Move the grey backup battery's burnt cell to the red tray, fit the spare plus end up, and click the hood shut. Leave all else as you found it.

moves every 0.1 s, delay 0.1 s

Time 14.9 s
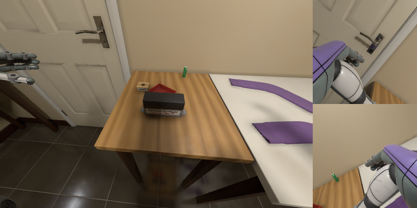C544 R589535290434548557560488579096t515488623i521606624m504606625r487607622e606583209 L421529314577533555555511417096t515512623i521394624m504394625r487393622e407588242

hold
R500499500
R500497500e501495496 L500501500e503500498
R500493500e501491493 Le506499496
R500490499e501487493 Le508497494
R500487499e501485494 Le509496492
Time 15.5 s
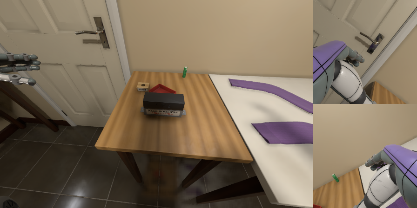C544 R589534290434548557560488579096t515488623i521606624m504606625r487607622e606581208 L421530314577533555555511417096t515512623i521394624m504394625r487393622e408588242

R500485500e501483494 Le511495491
R500483500e502480494 Le513494490
R500481500e502479495 Le514493489
R500479500e502478496 L500501500e515491488
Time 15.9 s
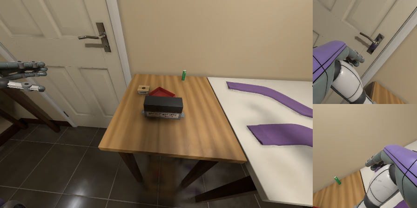C544 R589534291433548557560488579096t515488623i521606624m504606625r487607622e607581208 L421537315577533555555511417096t515512623i521394624m504394625r487393622e412593240

R500478500e502477496 Le516490487
R500478500e502477496 Le515489488
R500478500e502477497 Le515489488
R500479501e502478497 Le514489489
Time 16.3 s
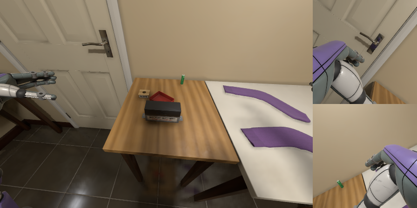C544 R589534293434548557560488579096t515488623i521606624m504606625r487607622e608580208 L421546318577533555555511417096t515512623i521394624m504394625r487393622e418598237

R500480501e502479497 Le513488490
R500481500e502480498 L500500500e512488491
R500483500e501483498 Le511489492
R500485500e501485499 Le509490493
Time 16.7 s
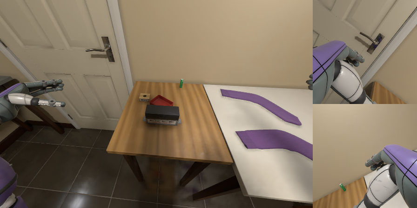C544 R589534295433548557560488579096t515488623i521606624m504606625r487607622e609579209 L421554319577533555555511417096t515512623i521394624m504394625r487393622e424601235

R500488500e501488499 L500500500e507492494
R500491500e501490499 L500499500e505494496
R500495500e501493498 Le503496498
hold
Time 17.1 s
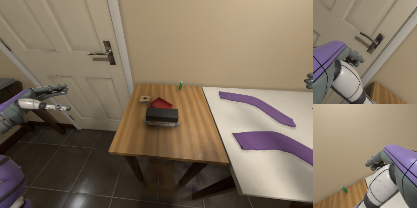C544 R589534297434548557560489579096t515488623i521606624m504606625r487607622e609579210 L421559320577533555555511417096t515512623i521394624m504394625r487393622e427603233

R500499500
hold
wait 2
Ri501500500r500492501
Ri502500500m501500500r500462496
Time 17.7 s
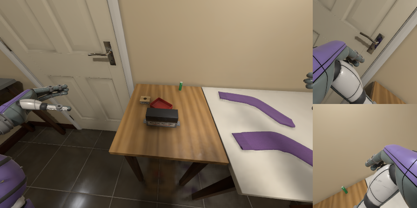C544 R589534297434548557560489579096t515488623i521606624m504606625r487606622e609579210 L421560321577533555555511417096t515512623i521394624m504394625r487393622e427603233

Rm502500500r502437471
Rm502500500r502447450
Ri501500500r503473454
Rr501495473
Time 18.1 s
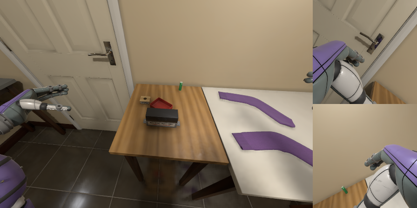C544 R589534297434548557560488579096t515488623i523606624m506606625r489541584e609579210 L421560321577533555555511417096t515512623i521394624m504394625r487393622e427603233

Rr500500491
Rr500501495
R498503504500498499500t500505501i500491501m500494500 L504501502500500502500t500496501i500505501m500505500r500505500
R495508509499495497500t500511501i500486501m500489500 L512503504500501505500
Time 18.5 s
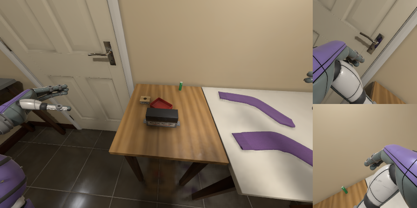C544 R589534297433548557560488579096t515488623i524605624m506606625r490540567e609579210 L421560321577533555555511417096t515512623i521395624m504394625r487393622e427603233

R491513516498492495500t500511501i500486500m500488500 L522506508499503509500i500505501m500505500r500505500
R488518521497490492500t500512500i500489500m500488500 L529508511499504513500t500497501i500501500m500501500r500504500
R486520523496489489500t500511500i500495500m500489500 L534509513499504515500t500490502i500505501m500502500
R485521524496490486500t500506500i500496500m500495500 L538509514498504516500t500497500i500502500m500502500
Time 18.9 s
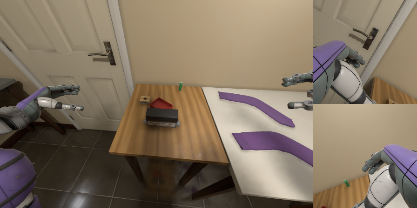C544 R585541303432556547548486586072t515502624i524588625m506591625r490541566e611577211 L430563324573545552549518415092t515507625i521400625m504399625r488400622e428603234

R484521524497491484500t500501500i500499500m500499500 L543510515498504518500t500493501i500504501m500503500r500501500e506499512
R484521524498492483500t500508500i500495500m500497500 L545510516499505518500t500484501i500509501m500506500e508499515
R485519522498493483500t500502500i500499500m500498500 L547510515499505518500t500499500i500501500m500501500e510499517
R484519521498494482500t500506500i500497500m500497500 L549510514498505518500t500507499i500496499
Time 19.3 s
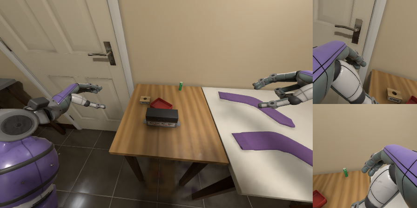C544 R579549312439570537535482592064t515507624i524585625m506587625r490541566e617569216 L445567330564561547540526412078t515498626i521406627m504403625r488401622e430603238

R484518521498496481500t500498500i500502500m500499500 L550509511498505518500
R485517520499498481500i500501500 L550508508499505517500t500506499i500497499
R485516519500498481500 L551507503499505517500
R485517519500499481500 L552507498499504518500e506493523
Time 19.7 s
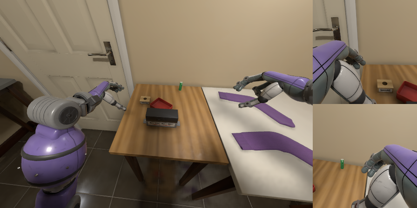C544 R574557320457585531523477595060t515510624i524584625m506585625r490541566e624556224 L465572334550577541526532409087t515504625i521402626m504402625r488401622e435602247

R485517519500500481500 L552506495499504518500e506491525
R485516518500501481500 L550507494498505518500e507488528
R486515516500501482500 L549507495498506517500e510485531
R487515515500501484500 L548508496498505518500e510482534
